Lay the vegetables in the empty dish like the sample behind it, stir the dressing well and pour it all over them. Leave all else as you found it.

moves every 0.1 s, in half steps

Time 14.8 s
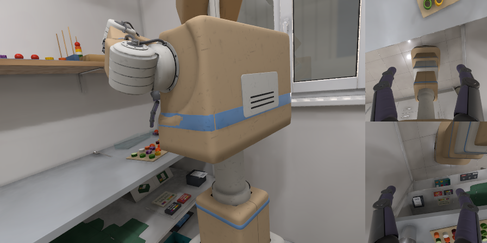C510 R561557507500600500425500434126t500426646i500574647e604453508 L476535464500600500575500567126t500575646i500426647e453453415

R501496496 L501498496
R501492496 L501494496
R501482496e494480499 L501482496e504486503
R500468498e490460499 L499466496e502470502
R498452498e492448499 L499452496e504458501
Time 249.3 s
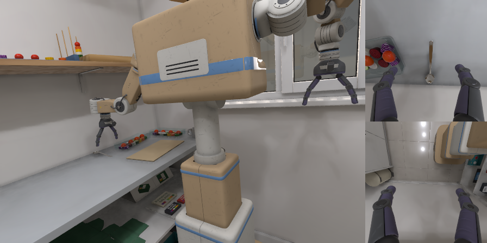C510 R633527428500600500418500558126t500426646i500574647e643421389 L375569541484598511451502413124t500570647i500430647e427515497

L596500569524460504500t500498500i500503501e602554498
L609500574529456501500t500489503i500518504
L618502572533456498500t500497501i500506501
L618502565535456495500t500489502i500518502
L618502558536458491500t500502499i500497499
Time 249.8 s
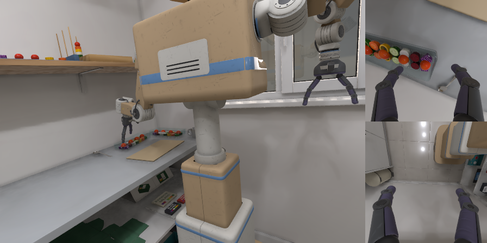C510 R634528428500600500418500558126t500426646i500574647e643421389 L403569560476593528487525404102t500562648i500443650e447526491

L621504550536460486500t500505498i500490497
L627506545537462482500
L629506539539462479500
L628506533539462476500
L629508524537464472500
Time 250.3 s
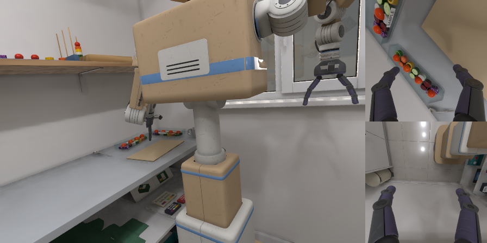C510 R634528428500600500418500558126t500426646i500574647e643421388 L436570573477584548527553420117t500567647i500434647e438525478

L629508517536466466500
L632508509536468462500
L631508504537468457500
L630508495535468454500
L631504491533470450500e582532498
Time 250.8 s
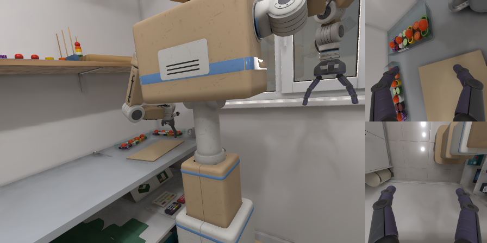C510 R634528428500600500418500558126t500426646i500574647e643421389 L471572576487572568567557452117t500567646i500433647e437523488

L630502485532474444500e586532475
L631504479529474437500e586528460
L629506473525476432500e579520453
L621504470522480433500e570512456
L592504474516488445500
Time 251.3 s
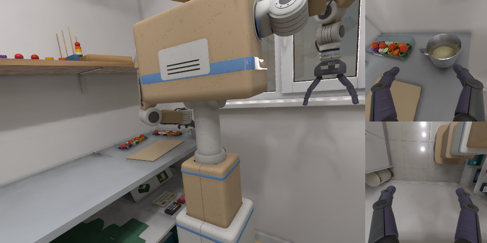C510 R634528428500600500418500558126t500426646i500574647e643421388 L505573571505556582596518481117t500567646i500433647e458529479

L563502480511492459500
L531502490506496477500
L511500495
hold
hold
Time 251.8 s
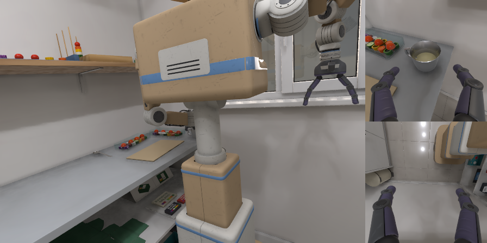C510 R634528428500600500418500558126t500426646i500574647e643421388 L515573569512550586599500486117t500567646i500433647e463530475

hold
hold
L494498501
L493500503
L494500501
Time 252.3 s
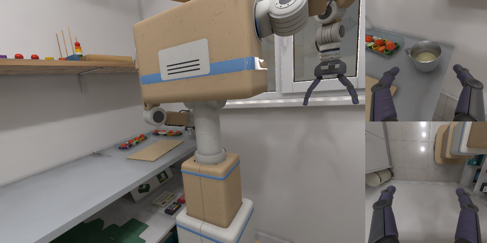C510 R634528428500600500418500558126t500426646i500574647e643421388 L514573569512550586599500486117t500567646i500433647e463530475

L496498499
hold
hold
L498506513t500496500i500504501
L501514527t500486502i500519503
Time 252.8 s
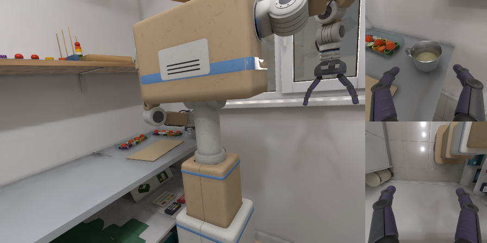C510 R634528428500600500418500558126t500426646i500574647e643421388 L514574570512550586599501486116t500566646i500434647e463530476

L504522544t500495501i500507502
L503526551t500487501i500520501
L506528555t500503499i500500499
L505528552t500493500i500514499
L503522541t500508498i500487498
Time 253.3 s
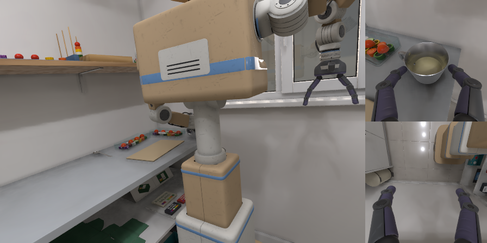C510 R634528428500600500418500558126t500426646i500574647e643421388 L516581583512550586599501486088t500556648i500451649e469529486

L501516530i500487498
L500508517i500485498
Li500494499
hold
hold
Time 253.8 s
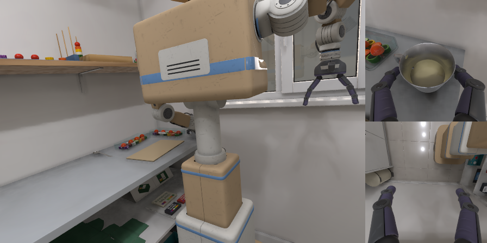C510 R634528428500600500418500558126t500426646i500574647e643421388 L517584587512550586599500486108t500562646i500438647e471528490

hold
hold
Lt500492500i500504500
hold
Li500504500
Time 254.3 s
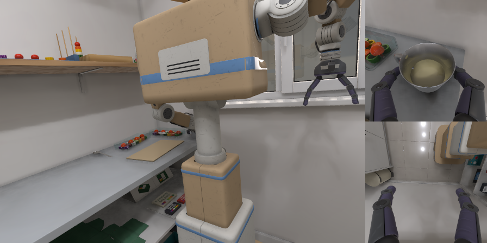C510 R634528428500600500418500558126t500426646i500574647e643421388 L517584587512550586599501486099t500556646i500440647e471528490

Lt500499500i500504500
Li500504500
Li500504500
Lt500498500i500505500
Lt500497500i500505500
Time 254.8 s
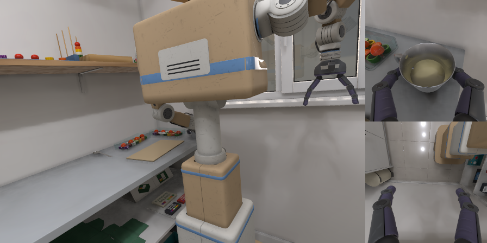C510 R634528428500600500418500558126t500426646i500574647e643421388 L517584587512550586599501486092t500555646i500446647e471528490

Lt500497500i500505500
Lt500502500i500505500
Li500505500
Lt500497500i500505500
Lt500486500i500518499
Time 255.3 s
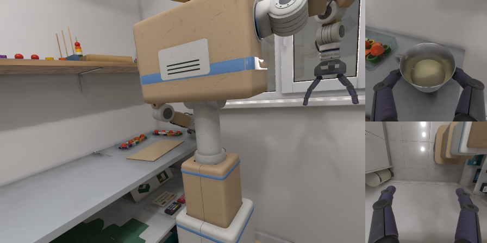C510 R634528428500600500418500558126t500426646i500574647e643421388 L517584587512550586599501486086t500555646i500452647e471528490

Lt500477499i500530496
L498494499t500475498i500534494
L497488500t500474498i500537493
L497474500t500474498
L498456499e483502500
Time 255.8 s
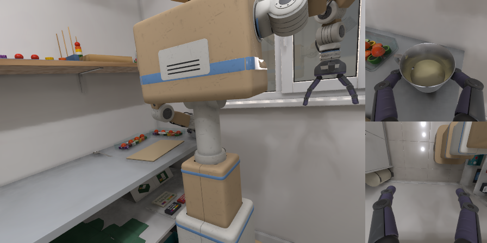C510 R634528428500600500418500558126t500426646i500574647e643421388 L517582587512550586599501486081t500552646i500454647e471528490

L498440499
L497432500
L498436499501500498500
L498446499
L497466500
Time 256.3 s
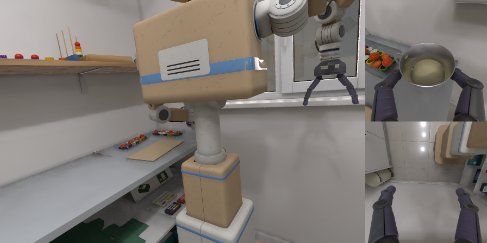C510 R634528428500600500418500558126t500426646i500574647e643421388 L517567587513550586599500485081t500552646i500454647e467529489

L497480500
hold
hold
hold
hold
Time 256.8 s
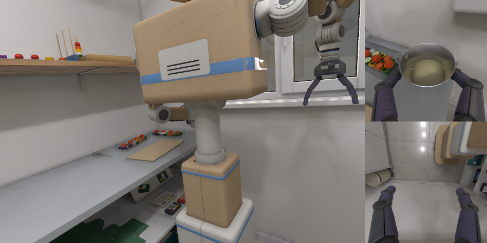C510 R634528428500600500418500558126t500426646i500574647e643421388 L517565587512550586599500486081t500552646i500454647e466529489

hold
L498496499
hold
hold
L486496500500498500500
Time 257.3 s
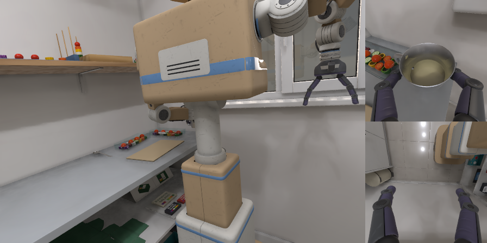C510 R634528428500600500418500558126t500426646i500574647e643421388 L517565587512550586599500486081t500552646i500454647e467529489

L470496498500494500500
L443496497500490500500
L423498498500486500500e464500492
L412498497500484500500
L406498498500482500500
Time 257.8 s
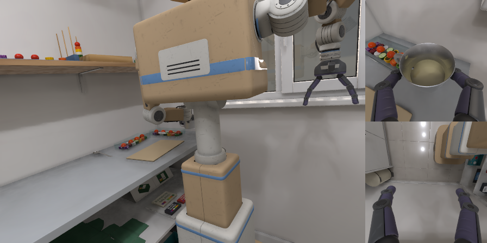C510 R634528428500600500418500558126t500426646i500574647e643421388 L502565587504550586600500495081t500552646i500454647e459529486

L406498498500482500500
L406498498502482501500
L406498498502482501500
L405496500500482500500e461492493
L406496498500482500500e462492495
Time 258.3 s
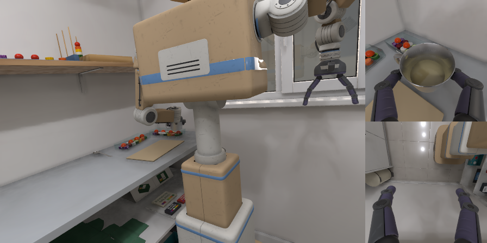C510 R634528428500600500418500558126t500426646i500574647e643421388 L478565587491550586599500510081t500552646i500454647e449528482

L406498498500482500500e463490494
L406498498500482500500e467492492
L409496498500482500500e469490493
L407498496502482501500e470490494
L406496498502482501500
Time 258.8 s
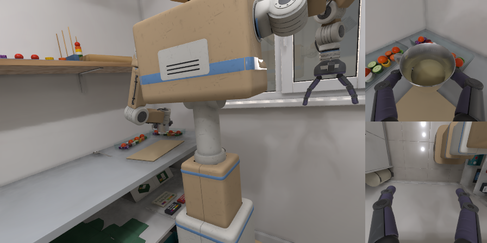C510 R634528428500600500418500558126t500426646i500574647e643421388 L453565587477550584597500526081t500552646i500454647e440525480

L409496498500482500500
L409496498500482500500
L407498496500482500500
L409498498500482500500e473488501
L406496498500482500500e473486503
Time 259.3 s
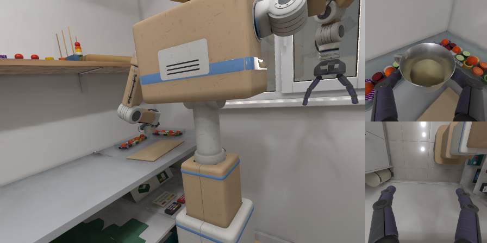C510 R634528428500600500418500558126t500426646i500574647e643421388 L429565586464550579591500541081t500552646i500454647e432522478

L408496499502482501500e478488504
L412496497499484502500
L412496497497486505500
L417496496492492511500
L423498498489498519500
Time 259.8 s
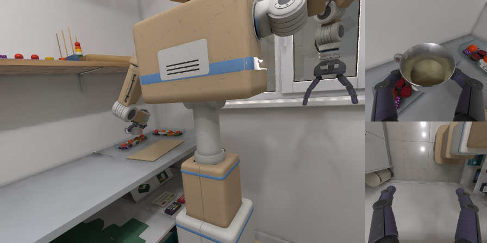C510 R633528428500600500418500558126t500426646i500574647e643421388 L406565586453550573585504552081t500552646i500454647e427519480

L432498496485504526500e470478518
L441500498479508530500e468476522
L446500497476512534500
L448500498475514536500
L452498496476514534500
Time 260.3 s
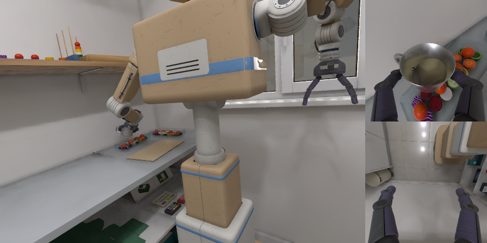C510 R633528428500600500418500558126t500426646i500574647e643421388 L390566586445549568583536542081t500552646i500454647e419513484

L455498498477514533500
L468498497483510525500
L480498498490506515500
L491496496495504507500
L498496496498502503500
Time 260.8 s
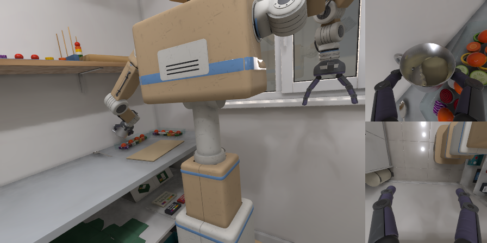C510 R633528428500600500418500558126t500426646i500574647e643421388 L382567586441547566577557528081t500552646i500454647e416510487

hold
hold
L500496497
hold
hold
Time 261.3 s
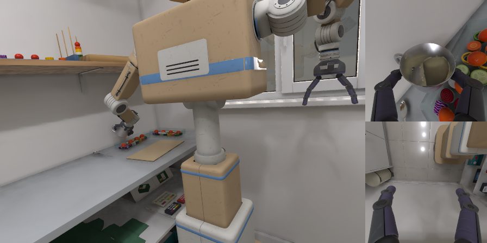C510 R633528428500600500418500558126t500426646i500574647e643421388 L382567586441547566577557528081t500552646i500454647e416510487

hold
L502494497
L503494495
hold
hold
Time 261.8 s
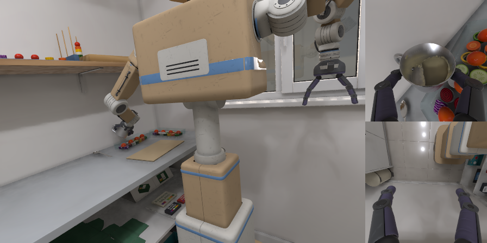C510 R633528428500600500418500558126t500426646i500574647e643421388 L383566586441547566577557528081t500552646i500454647e416510487

hold
L500494500494506508500
L500494503486512517500e486484512
L500494503482514522500
L500494503481514521500
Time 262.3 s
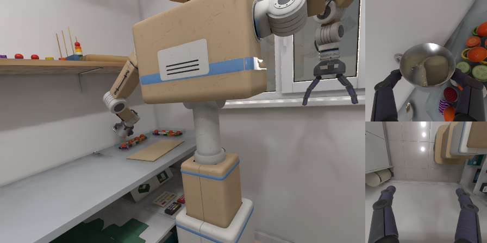C510 R633528428500600500418500558126t500426646i500574647e643421388 L383566587441547566573566518081t500552646i500454647e414508489

L500494503481516521500
L502496504481516521500t500472497i500537492
L500496500487510515500
L501496496492506509500
L500496493495504507500
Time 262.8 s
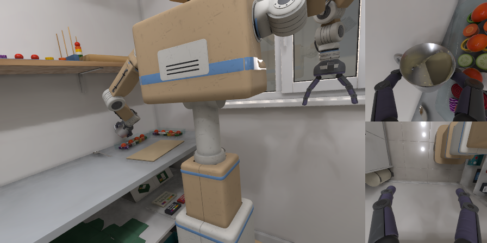C510 R633528428500600500418500558126t500426646i500574647e643421388 L383566587441547566563578501081t500552646i500454647e412505491

L499496492497504505500
L499496492497504505500
L499496492497504505500
L494496481497504505500
L489496470498502503500
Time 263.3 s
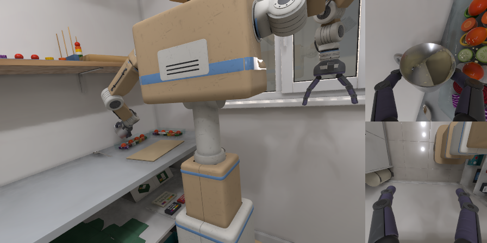C510 R633528428500600500418500558126t500426646i500574647e643421388 L382566585441547566559580496081t500552646i500454647e411503490

L486496464498502503500e482484480
L486496464e484482481
L486496464498502503500
L486496464498502503500
L487496462498502503500
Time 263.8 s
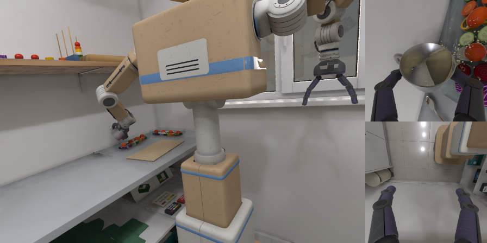C510 R633528428500600500418500558126t500426646i500574647e643421389 L378566577441547566557582493081t500552646i500454647e407500485

L487496462498500503500
L486496464498500503500
L486496464498502503500
L486494464
L488494465498502503500
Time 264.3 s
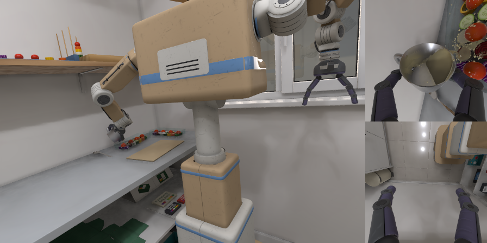C510 R633528428500600500418500558126t500426646i500574647e643421389 L375566568441547566555583490081t500552646i500454647e404497478

L496496468498502503500e489486488
L508496474498502503500
L517494483498502503500
L520496489497502505500
L522496496497502505500
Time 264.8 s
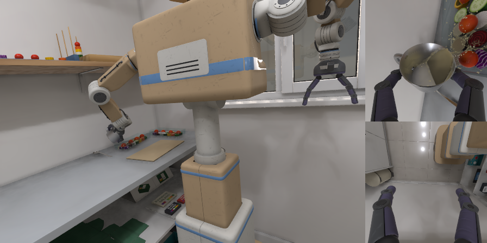C510 R633528428500600500418500558126t500426646i500574647e643421389 L377566562441547566552584487081t500552646i500454647e403495476

L525496506497504505500
L522496518
L516496526498502503500
L514494532497504505500
L514494532497504505500
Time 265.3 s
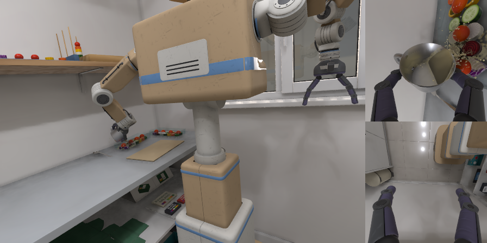C510 R633528428500600500418500558126t500426646i500574647e643421389 L382566568441547566549586483081t500552646i500454647e404497480

L514496532498502503500
L514496532496502502500e508506530
L516494533495504504500e507504529
L514494532497504505500e509506528
L514496532498502503500e511508527
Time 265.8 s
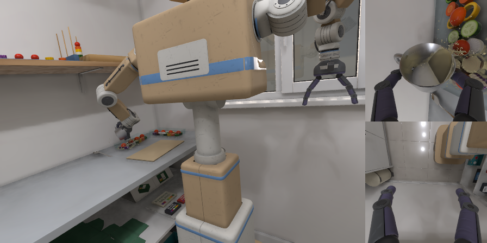C510 R633528428500600500418500558126t500426646i500574647e643421389 L386566577441547566545587479081t500552646i500454647e407499487

L514496532498502503500
L515496530498504503500
L515494530497504505500
L512494525495504504500
L507494517494504505500
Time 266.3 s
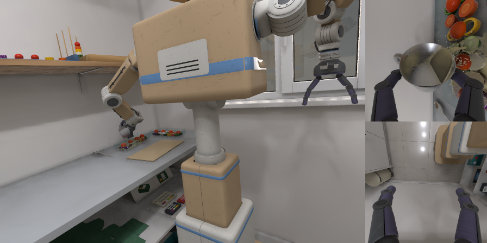C510 R633528428500600500418500558126t500426646i500574647e643421388 L389566585441547566541587475081t500552646i500454647e410501493

L505496513495504507500
L505496513495504507500
L503494507497504505500
L502494501
hold
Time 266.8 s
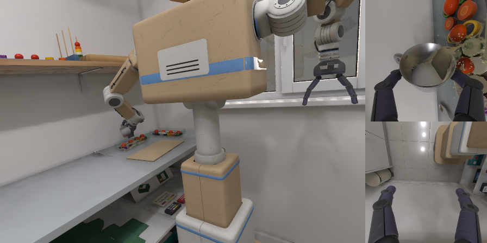C510 R633528428500600500418500558126t500426646i500574647e643421388 L390566588441547566536588470081t500552646i500454647e411501496

hold
hold
L506496516
L510496538499500502500
L513496551498502503500
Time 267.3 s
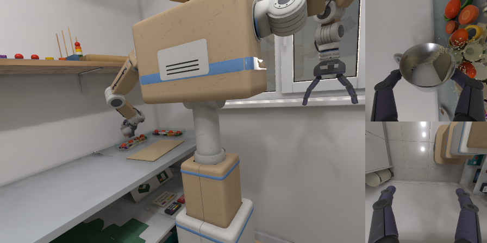C510 R633528428500600500418500558126t500426646i500574647e643421388 L391566592441547566536588470081t500552646i500454647e413503499

L515496549498502503500
L513496548498502503500
L512494545499502502500
L505494535498502503500
L498494520498504503500
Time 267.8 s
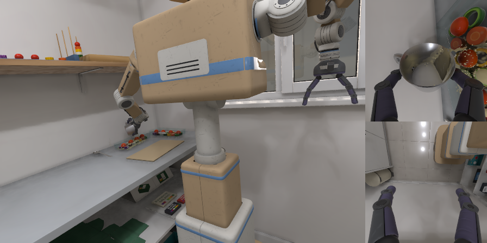C510 R633528428500600500418500558126t500426646i500574647e643421388 L394566605441546566533589467081t500552646i500454647e421505508

L495494514498504503500
L496494512497504505500
L507494507495504507500
L516496501493504507500
L524496497493506507500
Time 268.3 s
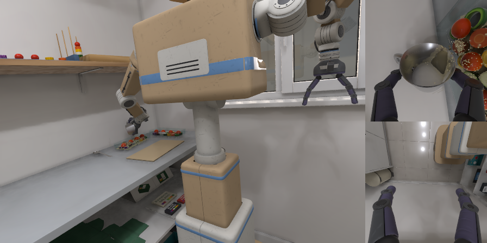C510 R633528428500600500418500558126t500426646i500574647e643421388 L394566608441546566528588462081t500552646i500454647e423505511

L523496499494506508500
L521496505494506508500
L517496514494506508500
L510496524494504508500
L508496530493506510500
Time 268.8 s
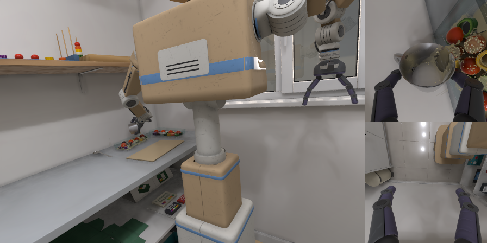C510 R633528428500600500418500558126t500426646i500574647e643421388 L399566611441546566519588456081t500552646i500454647e426505514

L508496527490508510500
L506496519489508512500
L506498512487510515500
L506498502485512519500
L504498491485514519500
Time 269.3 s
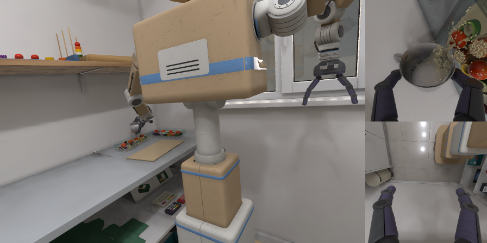C510 R633528428500600500418500558126t500426646i500574647e643421388 L401566617441546566504584446081t500552646i500454647e431505520

L501498484485512519500e484488499
L499496480486512517500
L499492480487510518500
L499492480486510517500
L501494481486512517500
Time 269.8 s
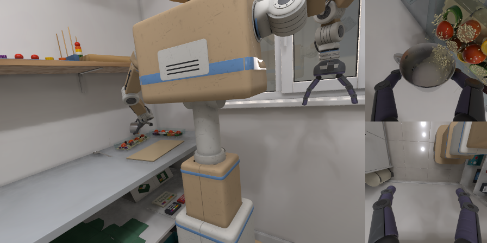C510 R633528428500600500418500558126t500426646i500574647e643421388 L401566613440545567485575436081t500552646i500454647e426502518

L502492487486512517500
L505494493487510515500
L505494496487510515500
L507494497489510516500
L507492497487510518500
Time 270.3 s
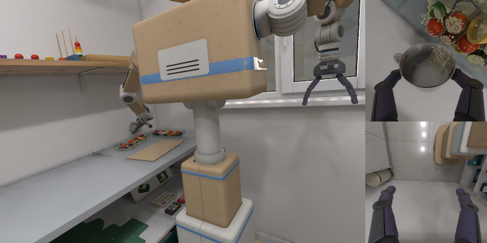C510 R633528428500600500418500558126t500426646i500574647e643421388 L402566611440544567468563430081t500552646i500454647e424500519

L507492497486510517500
L503494495
L502496497498502503500
hold
hold
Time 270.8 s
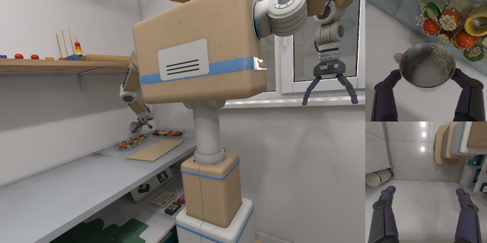C510 R633528428500600500418500558126t500426646i500574647e643421388 L402566611440544567460556427081t500552646i500454647e424499519

hold
hold
L501494496511492488500
L501492496521484473500
L501492496535472456500
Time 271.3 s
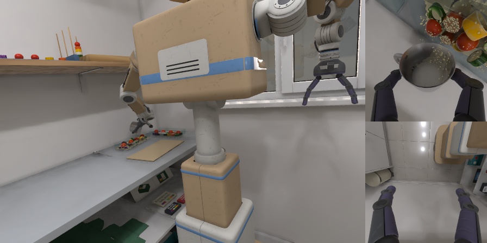C510 R633528428500600500418500558126t500426646i500574647e643421388 L402565611440545567469564429081t500552646i500454647e424500518

L500490497547462443500
L500492497553458437500
L500492497553458437500e514526483
L501494496556456437500e517526485
L505494496555458438500
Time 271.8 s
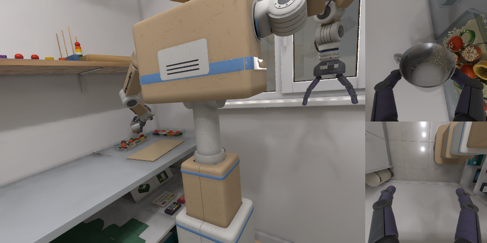C510 R633528428500600500418500558126t500426646i500574647e643421388 L402564611441547566534588467081t500552646i500454647e426506514

L526496491547466443500
L552496485540476450500
L586496477529490459500
L612496473520500465500
L625496470518506467500e516526470
